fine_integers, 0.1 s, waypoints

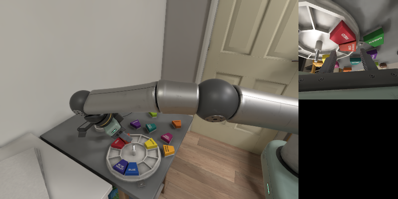R 641 173 873, -28 -48 -83, 87 -50 0, 54. Base. Camera 353 525 1302, 40 -76 -51, -88 -48 3
64143,17278,87327,23842,13755,-7314,5413,0,0,0

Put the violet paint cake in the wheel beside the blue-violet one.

65267,11055,88327,25594,16012,-3052,5413,23,-1,1
